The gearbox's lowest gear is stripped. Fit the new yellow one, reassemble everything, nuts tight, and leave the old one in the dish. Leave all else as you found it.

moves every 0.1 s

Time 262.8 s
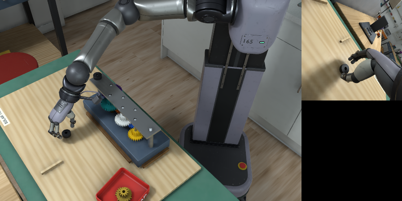C547 R432705406500600500432500426041t512513604i520566605m506565605r491534555e481646488

R500509501t501504500i500496500m500495500
R499517502t501505500i500495500
R499516502t500505500i500495500m500495500
Rt500504500i500494500m500495500
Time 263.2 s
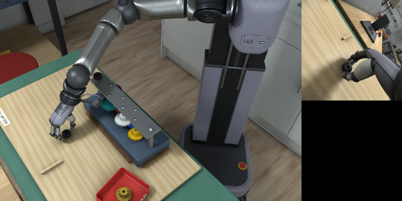C547 R431709406500600501432500427033t513516604i520562605m506561605r491534555e481645487

Rt500504500i500494500m500495500
Rt500504500i500494500m500495500
Rt500499500i500494500m500499500
Rt500505499i500497499m500497499
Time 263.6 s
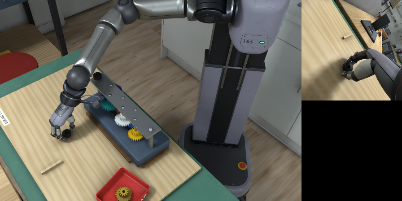C547 R431710406500600500432500427026t513518605i520556606m506557606r491534555e481645487

Rt501516496i499493498m499492497r500500498
Rt503526492i498490496m499488495
R501496501t502521494i499491497m499491496r500500498
R501492500500499500500t502521494i499490497m500490496r500500498
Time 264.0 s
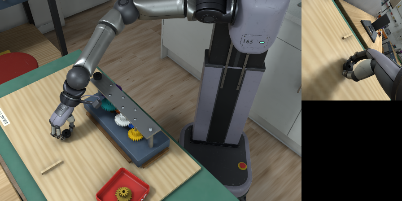C547 R431710406500600500432500427022t513521604i520555605m505555605r491534553e481645487

R503483500500493500500i499489497r500500498
R507474499500485500500t502522493i498489497r500500498
R520470496500474500500m500489496r500500498
R534470492500467500500t503523493r500500498
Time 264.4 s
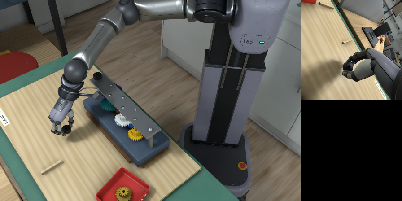C547 R432704406500600500441500420022t512520604i521555605m505555605r491534551e481648490

R544472489500462500500t503524492i498488496m499488495r500500498
R547474488500461500500t503527490i498486495m499487494r500501498e502507502
R548474488500460500500t503528489m499486494r500501498
R549474488500460499500
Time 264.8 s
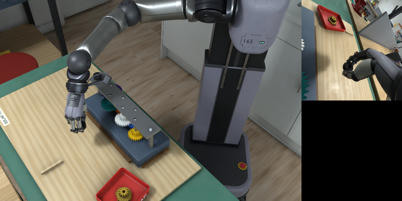C547 R447695402500600500481500402022t512521604i521555605m505555605r491535549e482650492

R549474488500460499500t503527490i497486495r500501499
R549474487500460499500
R549475487500460500500
R549475487500461500500
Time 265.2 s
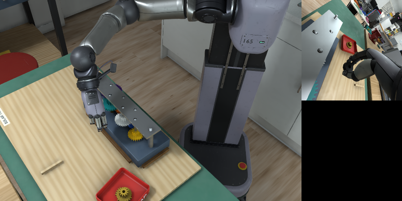C547 R465685397500600500535500406022t512521604i520555605m505555605r491536547e481645488

R548475488500461500500
R548475488501461499500
R550478488501460499500e502452467
R551483487501461499500e506456463
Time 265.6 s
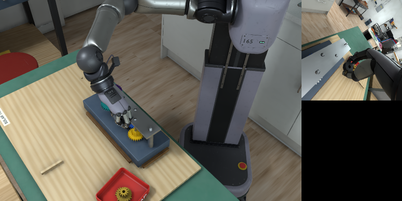C547 R480677394499600500570500429022t512521604i520555605m505555605r491536547e480629478

R552489487500462499500e509464460
R549494487500464499500e511472460
R537500491500470500500e510482466
R524503494500477500500e508491474
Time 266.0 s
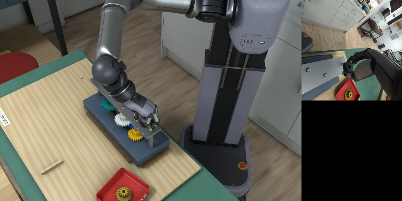C547 R497674389500600500594500467022t512521604i520555605m505555605r491536547e483618465

R512503498500486500500e505495485
R505502500
hold
hold
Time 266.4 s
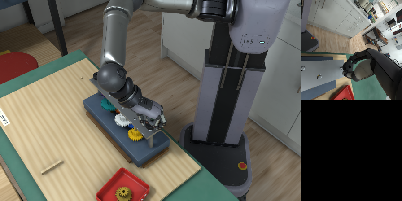C547 R501675388500600500599500483022t512521604i520555605m505555605r491536547e484617461

hold
R501499502
R501499503
R501499504
hold
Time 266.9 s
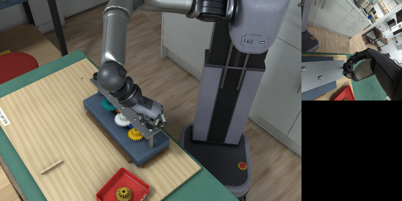C547 R501675389500600500599500483022t512521604i520555605m505555605r491536547e484617462

R501499501
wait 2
R502500500
R502502500
R502505500
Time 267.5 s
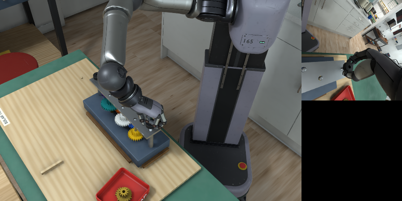C547 R501675389500600500599500483022t512521604i520555605m505555605r491536547e484617462

R501507501
R501508501
R501508501
R501505500
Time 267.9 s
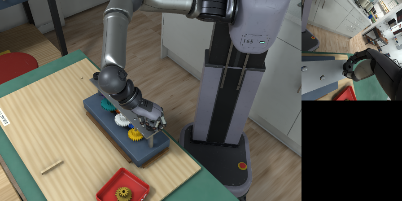C547 R501678389500600500599500483022t512521604i520555605m505555605r491536547e484618462

R501502500
hold
Ri498485495m500487495
hold
R501500500500501500500t503525491i497486495m500488496
R501500501500507500500t502522493i497488496m500490497
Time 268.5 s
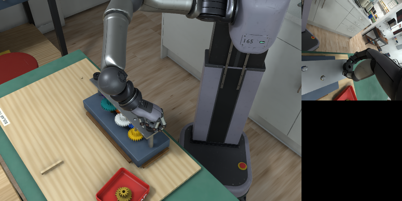C547 R501679389500600500598500482022t512521604i520555605m505555605r491536547e484618461

R500500501500516500500t502519494i498489497m500491497
R499500501500533501500t502518495i499490497m500492497
R499501501500548501500t503516496
R499501502500557500500t503515496i498490497
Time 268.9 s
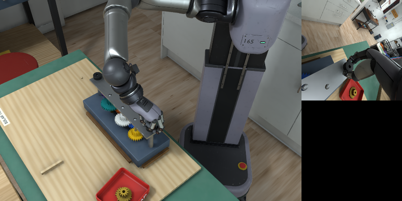C547 R501679389499600501583502444022t512522604i520556606m505557606r491536547e482621470

R501501501499559499500t502513497
R501501500499560499500t502512497i498490497m501492497e496555534
R501501500499562500500t502511497m501491497
R500500501499564501500t503512497
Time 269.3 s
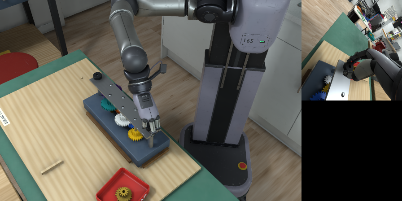C547 R501679389500600501524501403023t511521604i520556605m506557605r491536547e480637483

R500500501499565501500
R500500501499565501500m499492498e498472484
R500500501499565500500
R501500501499564500500e508439456
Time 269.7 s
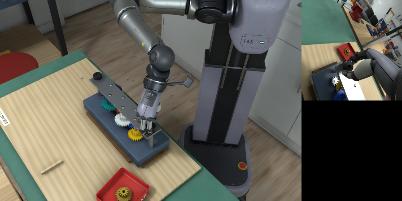C547 R501679389501600501458501409023t513521604i520557605m506557606r491536547e480631480

R501500500500564501500
R501500500500564501500
R502500500500565501500
R502500501500564501500e528476445
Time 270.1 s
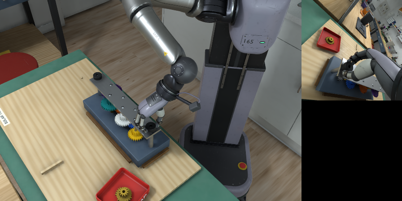C547 R501679389501600500403501475023t513520604i520556605m505556606r491536547e487611460

R502500500500564501500
R502500500500564501500
R502500500500562500500
R502500500500546500500e519497474
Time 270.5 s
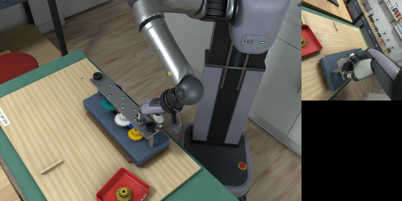C547 R501679389500600500413500549023t512520604i519556605m505556606r491536547e496607444

R502500500500525500500
hold
hold
hold
R502500500500498500500t501511497i499493498m500495498
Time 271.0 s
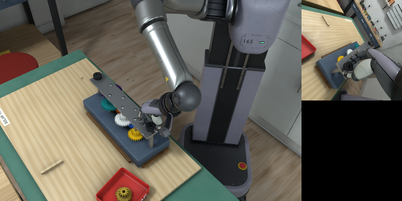C547 R501679389500600500421500561023t512520604i519556605m505556606r491536547e499607440

R502500500500496500500t501505499i500497499m500498499
R502500500499491500500t500499500i500501500m500501500
R501500500499483500500t500498500i500501500m500501500
R501500500499466500500t500496500i499502500m500502500
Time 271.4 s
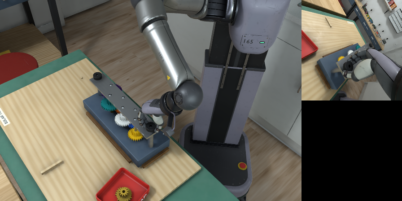C547 R501679389500600500415500553026t513519604i520558605m505558606r491536547e499606442

R500499500500449500500t500496500i499503500m500504500e482498530
R501499500500437500500t500496500i500505500m500506500r500499503
R501498501500433500500t500498500m500504500r500498505
R501498501500432500500r500498505e468521557
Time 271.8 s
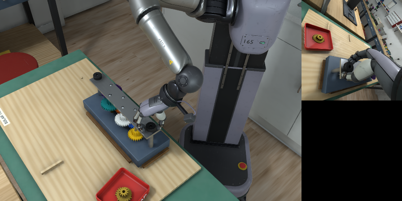C547 R501679389500600500401500488035t513515604i519563605m505563606r491535550e491606454

R502499501500432500500r500499505
R502499501500435500500
R502500500500437500500e478568556
R503500500500438501500
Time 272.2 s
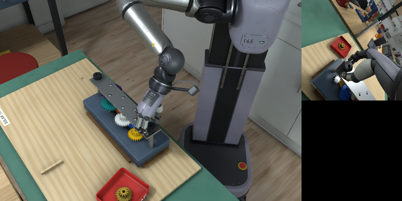C547 R501679390501600501440501420036t513515604i520563605m505563606r491534555e481621475

R501500500499438501500e494568535
R500500500499438501500
R499500500500438500500
R500499500500438500500
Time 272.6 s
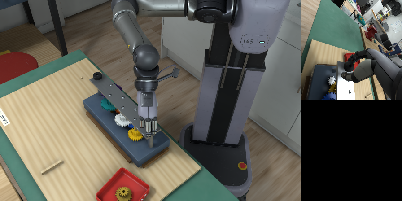C547 R501679390500600501511501401036t513515604i520563605m505563606r491534555e480639484

R500498499499438500500
R500498499499437500500
R500498499499435500500
R501497499499433499500
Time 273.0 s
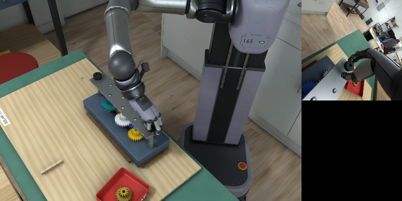C547 R500679390499600502576502435036t513515604i520563605m505563606r491534555e480626475

R503497498499432498500
R504498498499431498500
R504499498499431498500
R504499499500431499500
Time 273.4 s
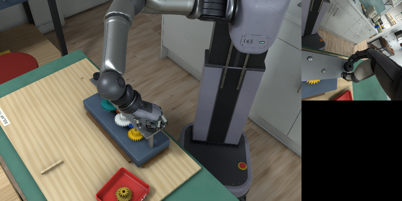C547 R500679389499600500600501502036t513515604i520563605m505564606r491534555e487617454

R503499500500431500500
R502498500500437500500
R501498501501457500500
hold
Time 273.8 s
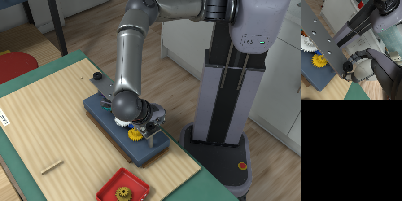C547 R501679389500600500565500576036t513515604i520563605m505564606r491534555e496616439

hold
hold
hold
R502500500t500505500i500495500m500494499
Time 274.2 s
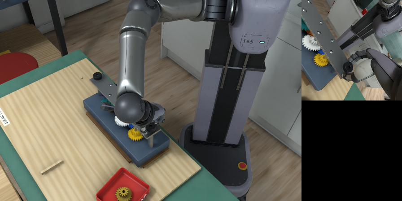C547 R501679389500600501560499580036t513515604i520563605m505564606r491534555e496616439

R502500501499502500500
Ri500495500m500495500
Rt500504500i500494500m500495500
Rt500501500
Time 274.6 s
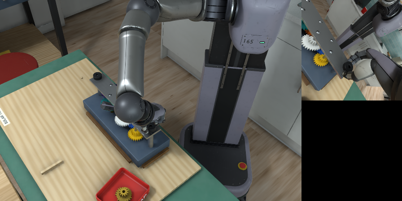C547 R501679389500600500562500579027t513519604i520558606m505558605r491534555e496616439

R501499500500501500500i500499500m500499500
R501500500500506500500t500506499i500498499m500498499
R501500500500515500500t501511497i499495498m500496498r500500498
R500500501500533501500t501513497i499493498m500494498e486504518
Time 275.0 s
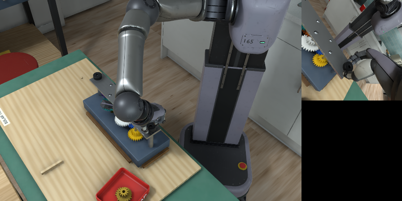C547 R501679389500600500565500576025t512520604i520557606m505557605r491534555e495616440

R501499501500551501500r500500497
R500499501500563500500i499493498m500494498
R500499501500567499500r500500498
R500499501500568499500t503512498r500500498
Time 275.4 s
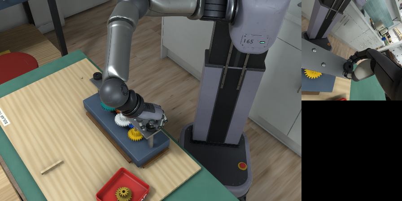C547 R501679389499600500599501516023t511521604i520557605m505557605r491534552e487617453

R500499501500569500500
R500500502500567500500m499493497r500500498e482526562
R501500502499565500500
R502500501499562500500
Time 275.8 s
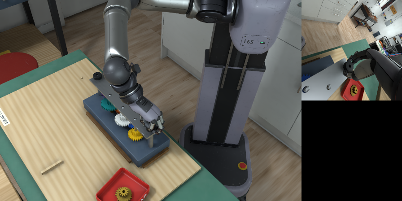C547 R501679390499600502579502439023t512523604i520558605m505558605r491534549e481624474

R502500500498560500500t503509497i498491498m500491497r500501498
R502500500498561500500e499542524
R501499500498562500500
R501499501499563500500
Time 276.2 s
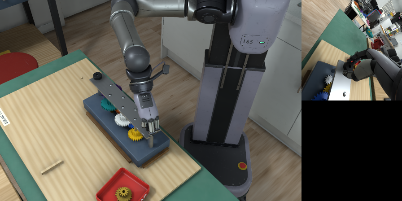C547 R501679389500600501518501402023t512522604i520557605m505557605r491535547e480638484

R501499501499564501500m500493498r500501499
R501499501499565501500
R501499500499567501500
R501499500499568501500
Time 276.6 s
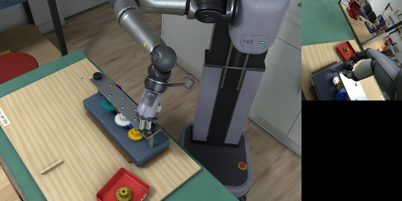C547 R501679389501600501443501418023t513522604i520558605m505557605r491536547e480627476

R501499500500569502500
R501499500500569502500
R502499500500569501500
R502499500500568501500e528487448
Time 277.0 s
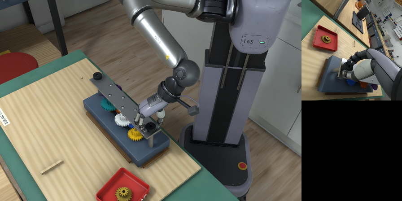C547 R501679389501600500401501487023t514521604i519556605m505556605r491536547e489610455

R502499500500568501500
R502499500500561501500e525495464
R502499500500541501500t501513497r500501500
hold
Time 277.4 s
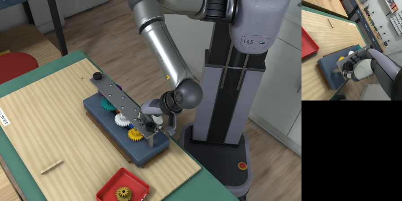C547 R501679389500600500417500556023t513521604i519556605m505556605r491536546e498608441

hold
hold
hold
hold
R502499501500498500500t501511498i500494499m500495499
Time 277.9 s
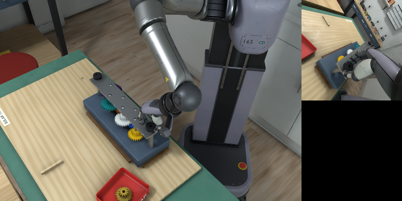C547 R501679389500600500420500560023t512521604i519556605m505556605r491537547e498608441

R502499500500496500500t501505499i500497499m500498499e502494501
R502499500500492500500t500499500i499500500m500500499e503490502
R501499500500485500500t500498500i499501500m500502500
R501499501500467500500t500497500i500502500m500502500
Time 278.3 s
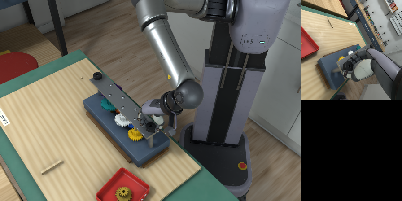C547 R501679389500600500413500549027t513519604i519559606m505558605r491537547e499605441

R500499501500449500500t499496500i500503500m500503500
R500499501500437500500m500503500e477500541
R501499501500433500500t500498500i500503500m500503500r500499502
R502499501500432500500r500498505e466526557
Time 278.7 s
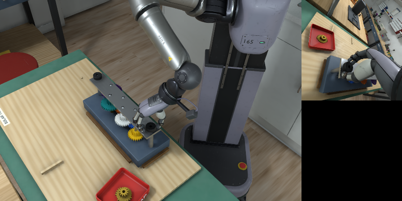C547 R501679389500600500401500487033t512516604i519562606m505561605r491536547e492605454

R502499501500433500500m501502500r500498506
R501499501500434500500r500498505
R502500500500436500500r500499504e475574560
R503500500499437500500
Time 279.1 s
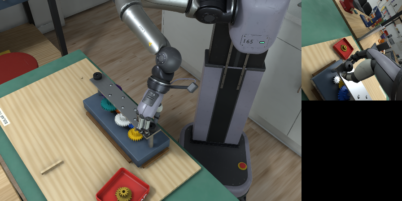C547 R502679390501600501449501414035t513516604i520563606m506563605r491533554e481621475

R501500500499438501500e494568535
R500500500499438501500r500500501
R499500500500438501500
R500499500500437500500
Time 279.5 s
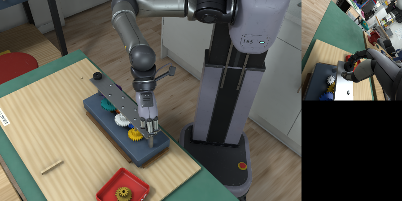C547 R501679390500600501521501402035t513516604i520563606m506563605r491533555e480639484

R500499500499437500500
R500499499499437500500
R500498499499435499500
R502498498499433499500
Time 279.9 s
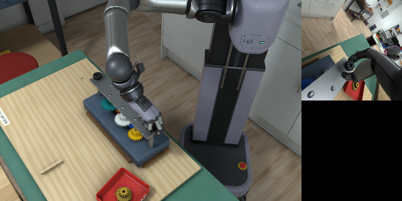C547 R500679390499600501583502445035t513516604i520563606m506564605r491533555e480626475

R503498498499432498500
R504498498499431498500
R504498499500431499500
R504499499500431499500
